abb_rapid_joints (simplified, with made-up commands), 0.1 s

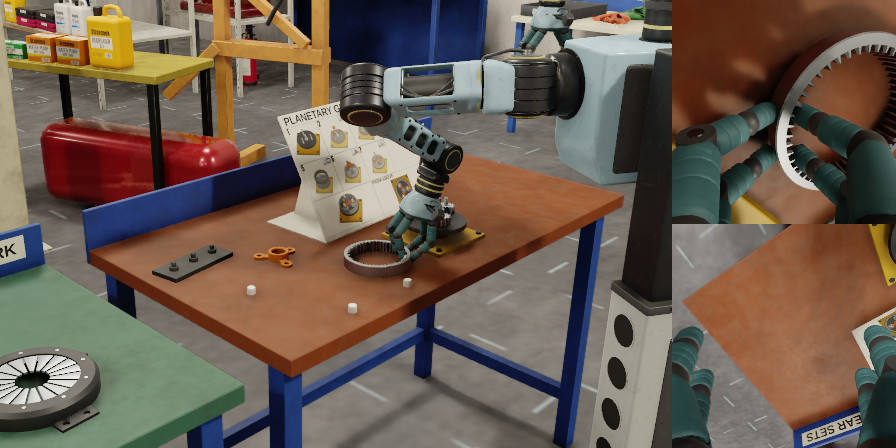R joints 115 11 -104 55 -66 97 132, 565 -78 363, 0 0 -100, 0 100 0, 112, tips 19 -66 131, 19 66 131, -19 66 131, -19 -66 131. L joints 83 67 -123 121 56 -76 -24, 341 340 23, 0 32 -95, -1 95 32, 8, tips 18 12 131, 19 -13 130, -19 -12 130, -19 12 131. Torso joints 740. Base. Camera -1178 924 723, 89 -25 -37, -27 -96 1
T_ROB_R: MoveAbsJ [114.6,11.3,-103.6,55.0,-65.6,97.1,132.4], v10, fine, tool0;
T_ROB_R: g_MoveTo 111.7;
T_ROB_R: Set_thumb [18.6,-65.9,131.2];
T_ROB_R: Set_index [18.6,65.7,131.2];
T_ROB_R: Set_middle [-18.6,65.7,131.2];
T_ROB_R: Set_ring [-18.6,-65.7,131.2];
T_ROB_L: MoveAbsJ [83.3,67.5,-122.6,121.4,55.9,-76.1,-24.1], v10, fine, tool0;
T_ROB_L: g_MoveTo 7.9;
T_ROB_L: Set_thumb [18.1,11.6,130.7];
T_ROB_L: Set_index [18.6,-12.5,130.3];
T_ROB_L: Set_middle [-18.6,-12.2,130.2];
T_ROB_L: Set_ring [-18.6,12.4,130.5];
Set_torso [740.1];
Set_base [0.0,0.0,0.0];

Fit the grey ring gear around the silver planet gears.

T_ROB_R: MoveAbsJ [114.7,11.8,-103.6,55.7,-65.6,97.0,132.6], v30, fine, tool0;
T_ROB_L: MoveAbsJ [87.0,69.6,-120.6,127.2,57.3,-81.8,-25.7], v300, fine, tool0;
T_ROB_L: g_MoveTo 0.0;
T_ROB_L: Set_thumb [18.4,-12.7,116.9];
T_ROB_L: Set_index [18.6,20.5,110.2];
T_ROB_L: Set_middle [-18.6,19.7,110.3];
T_ROB_L: Set_ring [-18.6,-19.2,109.8];
